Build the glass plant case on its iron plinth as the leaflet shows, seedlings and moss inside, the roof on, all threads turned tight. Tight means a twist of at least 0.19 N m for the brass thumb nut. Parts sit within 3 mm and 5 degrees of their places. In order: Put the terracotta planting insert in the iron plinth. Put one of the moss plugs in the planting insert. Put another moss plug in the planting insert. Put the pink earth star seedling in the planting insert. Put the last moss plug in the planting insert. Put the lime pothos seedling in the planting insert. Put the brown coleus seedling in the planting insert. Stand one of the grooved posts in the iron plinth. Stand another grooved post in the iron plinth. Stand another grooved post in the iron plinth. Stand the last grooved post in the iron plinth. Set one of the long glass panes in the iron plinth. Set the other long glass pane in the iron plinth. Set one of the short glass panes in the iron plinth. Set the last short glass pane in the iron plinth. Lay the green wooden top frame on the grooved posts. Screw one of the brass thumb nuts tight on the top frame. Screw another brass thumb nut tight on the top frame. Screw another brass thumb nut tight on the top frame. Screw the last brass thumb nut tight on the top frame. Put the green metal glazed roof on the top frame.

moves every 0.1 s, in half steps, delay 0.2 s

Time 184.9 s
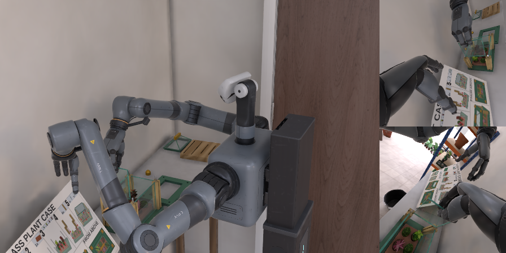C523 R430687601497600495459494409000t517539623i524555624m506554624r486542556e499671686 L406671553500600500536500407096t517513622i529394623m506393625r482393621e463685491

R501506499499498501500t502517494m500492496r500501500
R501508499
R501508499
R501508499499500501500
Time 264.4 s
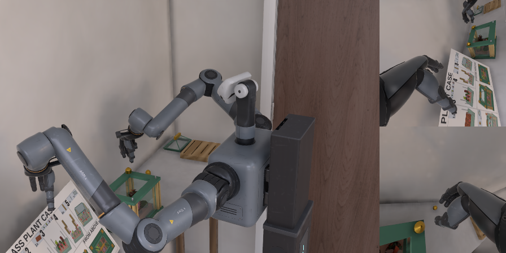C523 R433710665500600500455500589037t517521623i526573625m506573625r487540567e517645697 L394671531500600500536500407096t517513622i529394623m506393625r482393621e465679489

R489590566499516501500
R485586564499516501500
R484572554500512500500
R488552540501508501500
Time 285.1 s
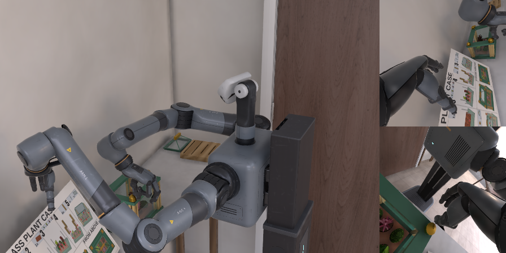C523 R453710588500600500597500477035t517522623i526573625m506573625r487540567e487663655 L394671530500600500536500407096t517513622i529394623m506393625r482393621e465679489

R464500505t500499500
R466500516
R476500530
R487500536
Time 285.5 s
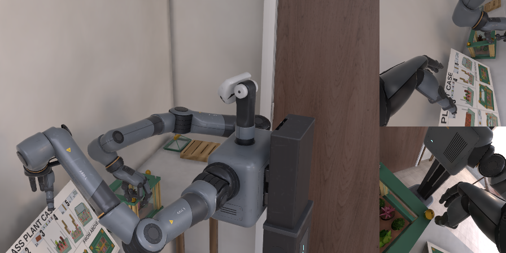C523 R446710589500600500597500477036t517521624i526573625m506573625r487540567e487664648 L394671530500600500536500407096t517513622i529394623m506393625r482393621e465679489

R491502529
R491504514
hold
hold
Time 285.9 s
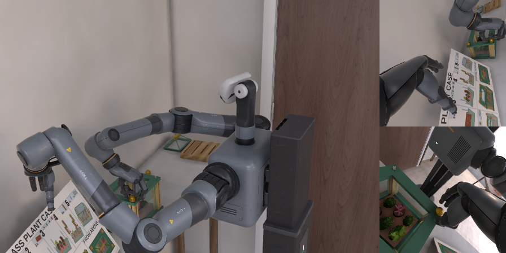C523 R443711595500600500597500477036t517521624i526573625m506573625r487540567e487665650 L394671531500600500536500407096t517513622i529394623m506393625r482393621e465679489

R500500500
hold
Rt500502500i500497500m500498500
Rt500505500i499494500m500495500
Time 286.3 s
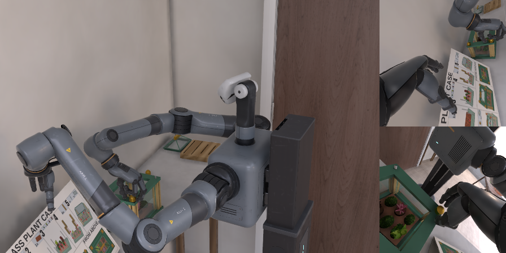C523 R443711595499600500597500477036t517521624i526573625m506573625r487540567e487665650 L394671531500600500536500407096t517513622i529394623m506393625r482393621e465679489

Ri499494500m500495500
R500500500500502500500t500504500i499494500m500494500
R501500501t500504500i499493500m500494500
R501500501500502500500t500504500i499494500m500494500
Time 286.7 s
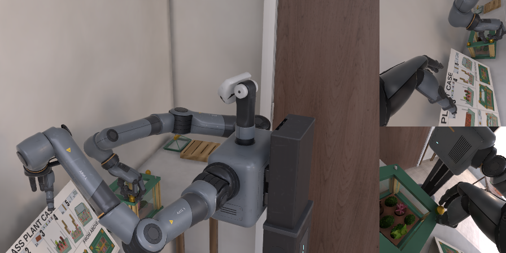C523 R443711595499600500597500476026t517525624i525567625m506568625r487540567e487665650 L394671531500600500536500407096t517513622i529394623m506393625r482393621e465679489

R501502501t500504500i500499499m500494500
R500502503500502500500t500499500m500494500e500496503
Rt500504499i500495499m500498499e501492501
R500502503500502500500t502519494i499487497m500492496r500500498
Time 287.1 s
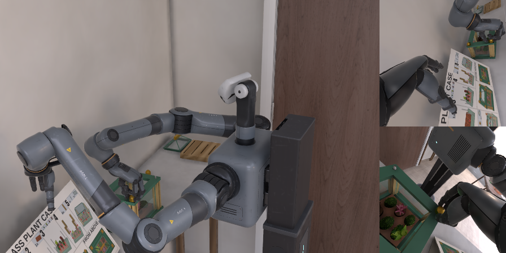C523 R443711595500600500597500475020t517527624i525565625m506562626r487540567e487664651 L394671530500600500536500407096t517513622i529394623m506393625r482393621e465679489

R500502503500504500500t504532488i498480494m500486492r500500497
R500500503500532500500t505539482i498477491m500481490
R500500503500566500500r500500497
R501500501500586500500t506538482r500500497e519490585
